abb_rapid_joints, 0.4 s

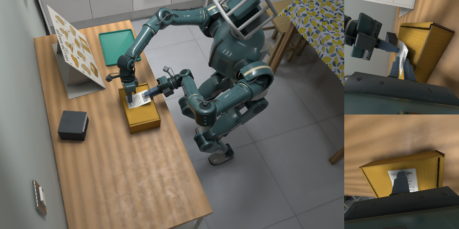R joints 107 -1 -121 49 -45 68 40, 587 35 886, 3 26 -96, -2 -96 -26, 0. L joints 96 22 -111 124 -162 91 21, 499 40 897, 93 -4 -37, -37 2 -93, 12. Torso joints 274. Base. Camera 770 920 2120, -24 -50 -83, -94 34 6
T_ROB_R: MoveAbsJ [107.1,-1.3,-121.5,48.7,-44.8,68.0,39.9], vmax, fine, tool0;
T_ROB_R: g_MoveTo 0.0;
T_ROB_L: MoveAbsJ [96.0,22.2,-111.2,123.6,-162.3,91.1,20.6], vmax, fine, tool0;
T_ROB_L: g_MoveTo 12.0;
Set_torso [274.2];
Set_base [0.0,0.0,0.0];

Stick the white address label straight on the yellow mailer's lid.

T_ROB_R: MoveAbsJ [106.3,-1.7,-121.8,47.9,-44.9,68.0,39.6], vmax, fine, tool0;
T_ROB_R: g_MoveTo 0.3;
T_ROB_L: MoveAbsJ [96.1,22.3,-111.1,124.0,-162.0,91.3,20.6], vmax, fine, tool0;
T_ROB_L: g_MoveTo 12.1;
Set_base [0.0,0.2,0.0];
